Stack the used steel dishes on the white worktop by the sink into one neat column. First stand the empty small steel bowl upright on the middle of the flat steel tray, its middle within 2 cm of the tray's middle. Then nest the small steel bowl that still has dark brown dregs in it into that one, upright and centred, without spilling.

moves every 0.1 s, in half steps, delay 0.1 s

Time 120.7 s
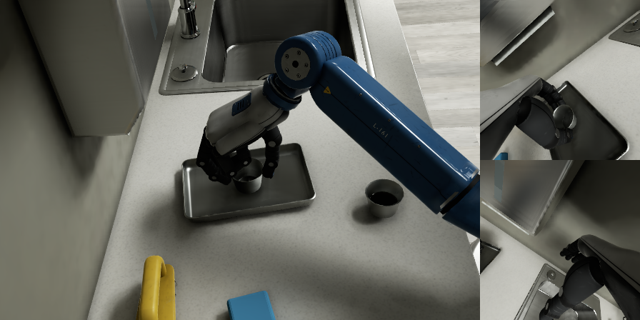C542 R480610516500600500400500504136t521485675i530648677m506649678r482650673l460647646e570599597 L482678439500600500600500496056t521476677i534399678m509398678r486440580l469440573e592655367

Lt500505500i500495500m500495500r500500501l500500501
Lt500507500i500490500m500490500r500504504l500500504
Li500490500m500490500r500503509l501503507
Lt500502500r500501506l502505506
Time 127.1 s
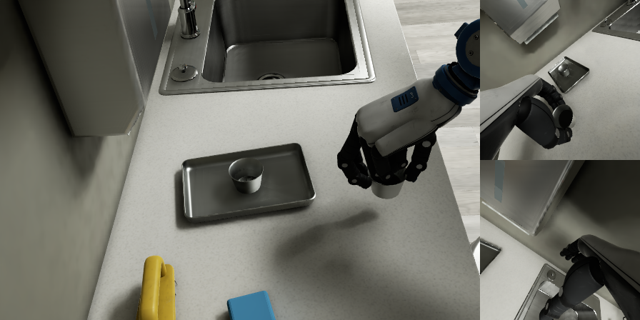C542 R480609515500600500400500504136t521485675i530648677m506649678r482650673l460647646e570599597 L543668420500600500600500496054t521474677i534398678m509399678r486440580l469441573e629654333

L487490505
L474484511
L461480516
L444476522
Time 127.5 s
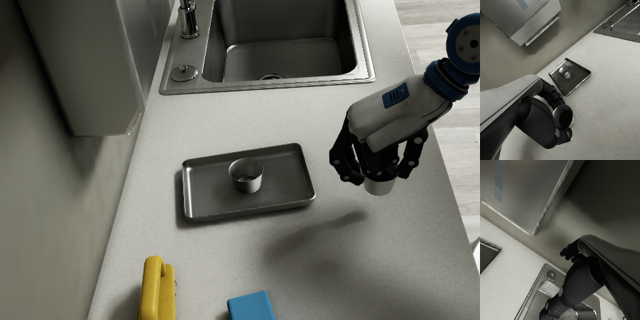C542 R480609515500600500400500504136t521485675i530648677m506649678r482650673l460647646e570599597 L539666421501600500600499496054t521474677i534398678m509399678r486440580l469441573e626654335

L430474525
L419474530
L412478533
L407484533
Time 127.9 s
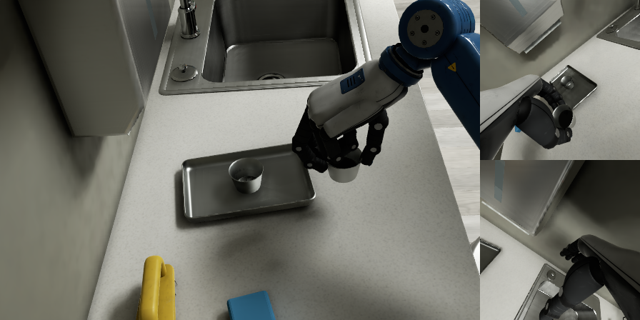C542 R480610515500600500400500504136t521485675i530648677m506649678r482650673l460647646e570599597 L523661426502600500600498496054t521474677i534398678m509399678r486440580l469441573e612655344

L407490533
L407496533
L410502534e445488549
L413506530e452488544
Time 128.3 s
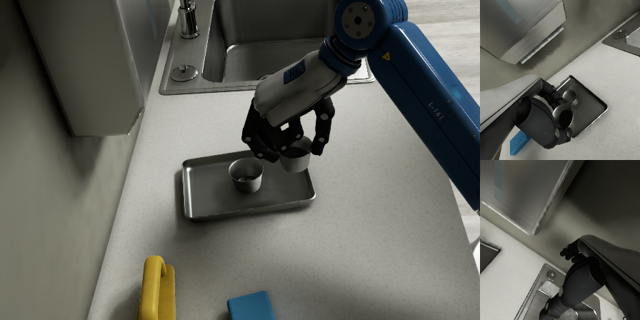C542 R480610516500600500400500504136t521485675i530648677m506649678r482650673l460647646e570599597 L503660433502600500600498495054t521474677i534398678m509399678r486440580l469441573e597653355

L420508527
L435510521
L453512518
L470510511
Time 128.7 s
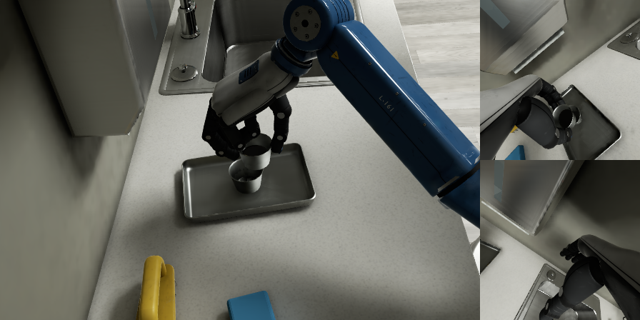C542 R480610516500600500400500504136t521485675i530648677m506649678r482650673l460647646e570599597 L486663438502600499600498495054t521474677i534398678m509399678r486440580l469441573e588650364

L483508507
hold
L500500500
hold
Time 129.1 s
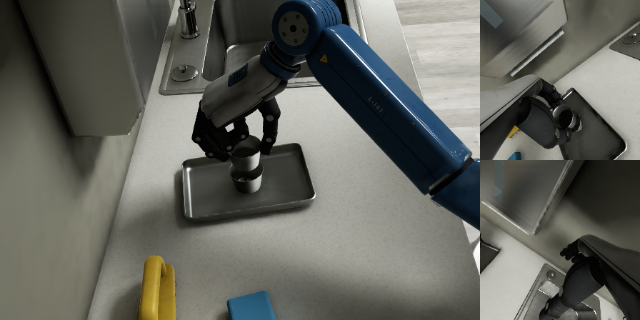C542 R480609516500600500400500504136t521485675i530648677m506649678r482650673l460647646e570599597 L483664440501600500600499496054t521474677i534398678m509399678r486440580l469441573e586650367

hold
L502502499
L502510499
L502520499
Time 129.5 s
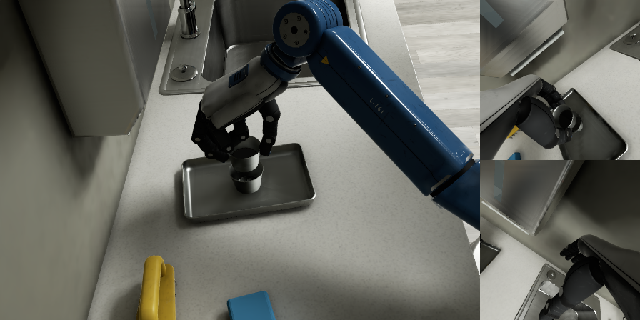C542 R480609516500600500400500504136t521485675i530648677m506649678r482650673l460647646e570599597 L483665439500600500600500496054t521474677i534398678m509399678r486440580l469441573e586650367

L503526501
L503526501
L503522501
L502514499
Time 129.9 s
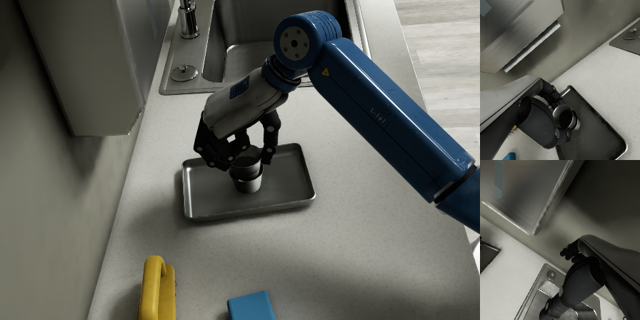C542 R480610516500600500400500504136t521485675i530648677m506649678r482650673l460647646e570599597 L483671440501600500600499496054t521474677i534398678m509399678r486440580l469441573e588652367

L502510499
hold
hold
Lt502489498m499505499r499499500
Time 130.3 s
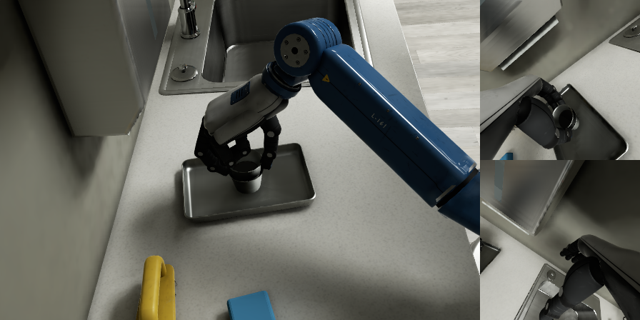C542 R480609516500600500400500504136t521485675i530648677m506649678r482650673l460647646e570599597 L482673439500600500600500496054t521474677i534398678m509399678r486440580l469441573e589653367

hold
L503498501t501492499i500504499m500504499r500499500
Lt500497500i500502500m500501500r501500500
Lt499501500i500500501m501500500
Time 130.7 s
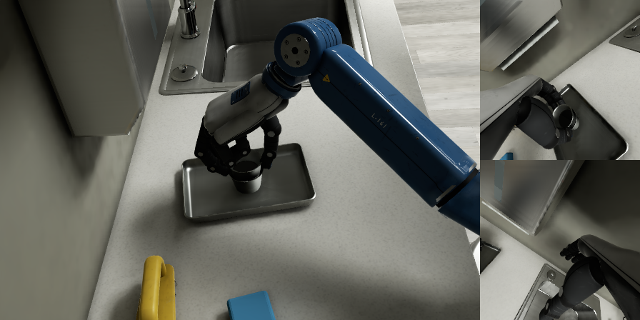C542 R480609516500600500400500504136t521485675i530648677m506649678r482650673l460647646e570599597 L482673439500600500600500496054t522474676i534398678m509399678r486439580l469441573e589653367

Li500499500m500499500
Lt499501500m500499500
Lt500501500i500499499m500499499
Lt500503500i500497500m500497500
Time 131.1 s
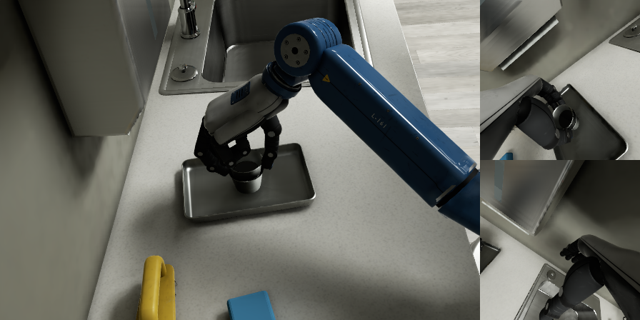C542 R480610516500600500400500504136t521485675i530648677m506649678r482650673l460647646e570599597 L482673439500600500600500496057t521476677i534397678m509398678r486440580l469441573e589653367

Lt500506500i500492500m500491500r499501502l500502503
Lt500508500i500490500m500489500r500505505l501503504
Lt500504500i500492500r500502508l501504505
Lt500501500m500496500r500501506l501501507
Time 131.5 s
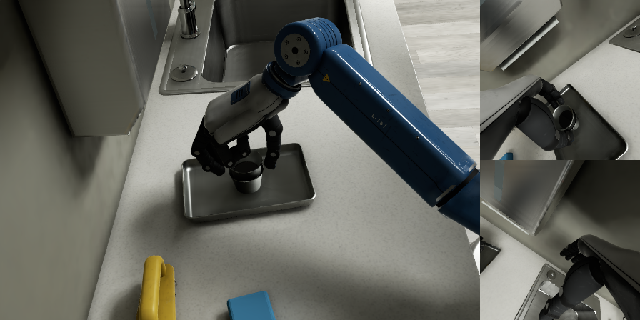C542 R480609516500600500400500504136t521485675i530648677m506649678r482650673l460647646e570599597 L482673440500600500600500496074t521483677i534388678m509387678r486443584l469443576e589653367

Lr500501504l501500505
L502496499i500499500m500499500r500500503l500499504
L502488499t500503500i500496500m500496500r500500503l500500503
L502478499t501507500i500492500m500492500r500500503
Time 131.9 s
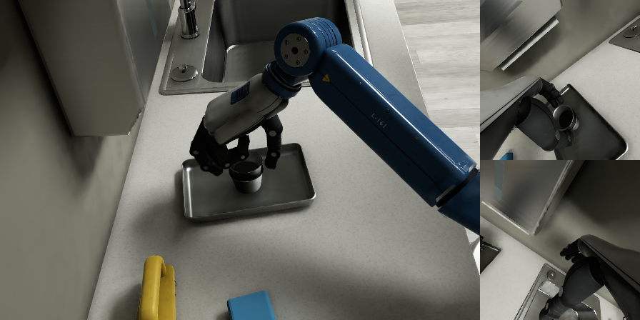C542 R480610516500600500400500504136t521485675i530648677m506649678r482650673l460647646e570599597 L482673439500600500600500496076t521483677i534385678m509385678r486443590l470444582e589653367

L504460500t500510500i500490500m500490500r500500503
L509444501t500511500i500489500m500489500
L531432496t500509500i500492500m500491500
L557434491
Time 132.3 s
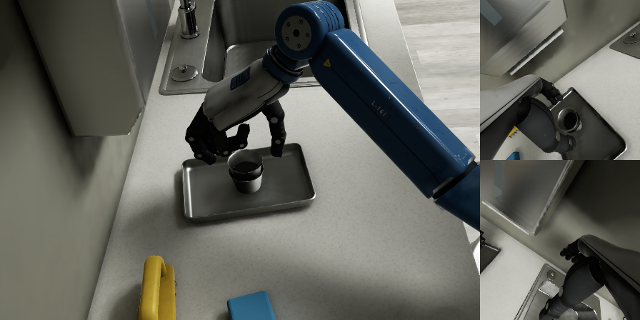C542 R480610516500600500400500504136t521485675i530648677m506649678r482650673l460647646e570599597 L484664439500600500600500496101t521494677i534372678m509372678r486443593l469444584e587651367

L582444489e512492471
L592458487
L586468487
L573474488
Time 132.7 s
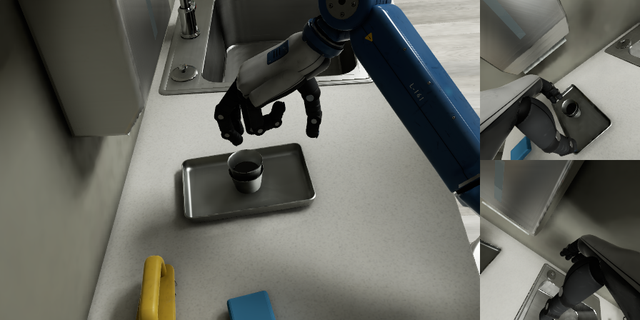C542 R480609516500600500400500504136t521485675i530648677m506649678r482650673l460647646e570599597 L500653437498600500600502496107t521498677i534370678m509369678r486443593l469444584e591650360

L551482493
L532488497
L515494500
hold
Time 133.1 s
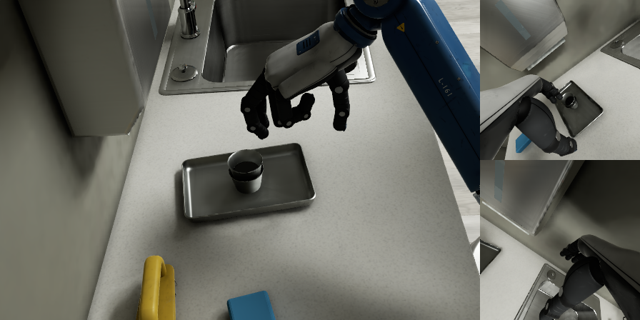C542 R480610516500600500400500504136t521485675i530648677m506649678r482650673l460647646e570599597 L510650436499600500600501496107t521498677i534370678m509369678r486443593l469444584e594651357

hold
hold
hold
hold
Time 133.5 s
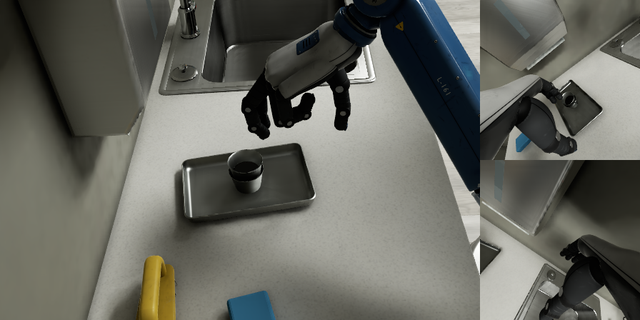C542 R480610516500600500400500504136t521485675i530648677m506649678r482650673l460647646e570599597 L510650436500600500600500496107t521498677i534370678m509369678r486443593l469444584e594650357

hold
hold
hold
hold
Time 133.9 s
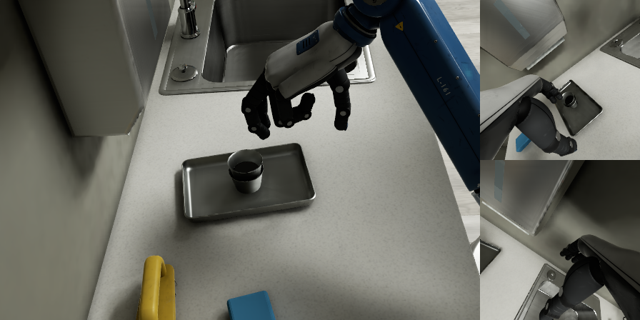C542 R480609516500600500400500504136t521485675i530648677m506649678r482650673l460647646e570599597 L510650436500600500600500496107t521498677i534370678m509369678r486443593l469444584e593650357

hold
hold
hold
hold
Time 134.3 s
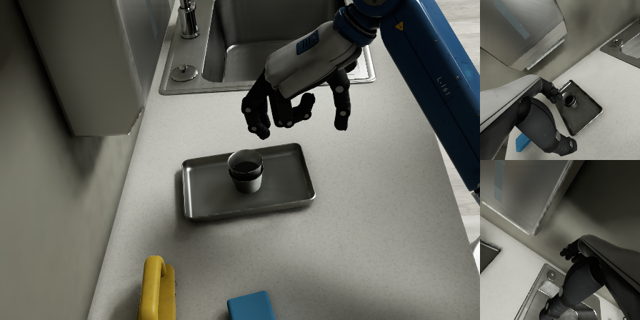C542 R480609516500600500400500504136t521485675i530648677m506649678r482650673l460647646e570599597 L510650436500600500600500496107t521498677i534370678m509369678r486443593l469444584e593650357

done
